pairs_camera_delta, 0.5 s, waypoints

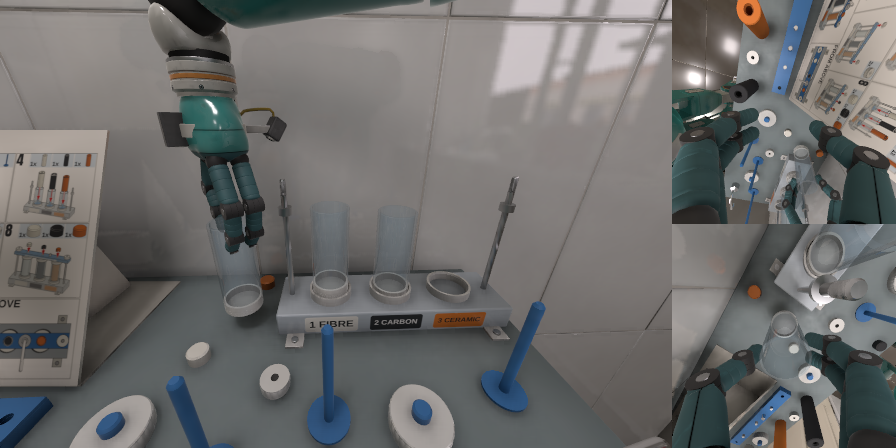R -131 6 302, -1 92 39, 66 30 -69, 44, tips 0 -30 145, 12 30 147, -12 31 147. L -315 -27 151, 1 92 39, -27 -38 89, 56, tips 0 37 145, 12 -36 147, -12 -36 147. Base. Camera 1076, 0 -92 -39

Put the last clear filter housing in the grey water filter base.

R: position x=+67 y=-56 z=-93 rotation rx=-0.1 ry=-0.3 rz=+0.2 grip=-15 thumb thumb_x=+0 thumb_y=+16 thumb_z=-5 index index_x=+0 index_y=-13 index_z=-3 middle middle_x=+0 middle_y=-15 middle_z=-3 | L: position x=+2 y=+0 z=+0 grip=+3 thumb thumb_x=+0 thumb_y=+3 thumb_z=+0 index index_x=+0 index_y=-3 index_z=+0 middle middle_x=+0 middle_y=-3 middle_z=+0 | base forward=-1 left=+0 turn_left=+0.0
